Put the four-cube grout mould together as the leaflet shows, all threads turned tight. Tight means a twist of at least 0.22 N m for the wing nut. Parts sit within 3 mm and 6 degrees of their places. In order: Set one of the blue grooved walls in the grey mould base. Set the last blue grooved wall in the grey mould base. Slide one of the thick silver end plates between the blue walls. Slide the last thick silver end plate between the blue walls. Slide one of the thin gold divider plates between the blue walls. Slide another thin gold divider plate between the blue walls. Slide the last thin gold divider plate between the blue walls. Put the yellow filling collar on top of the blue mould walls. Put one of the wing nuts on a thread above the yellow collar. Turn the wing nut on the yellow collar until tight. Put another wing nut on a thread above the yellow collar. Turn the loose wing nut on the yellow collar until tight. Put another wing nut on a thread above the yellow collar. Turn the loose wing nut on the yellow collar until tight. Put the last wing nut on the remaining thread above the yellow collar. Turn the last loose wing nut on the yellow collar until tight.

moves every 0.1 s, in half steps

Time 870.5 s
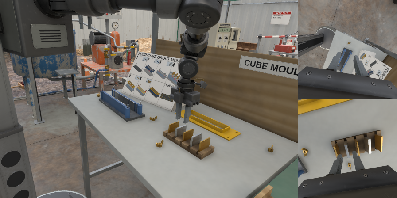C521 R536596434500600500563500422032e530491385 L411517557500600500568500574040e352421561

hold
hold
L500500500
hold
hold
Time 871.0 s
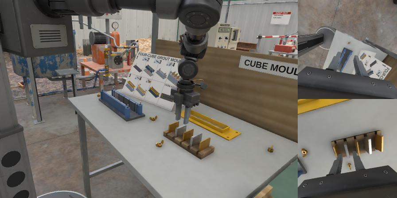C521 R536596434500600500562500422032e530491385 L411517557500600500568500574040e352421561

hold
R500500502
hold
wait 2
R500514500
R500530502
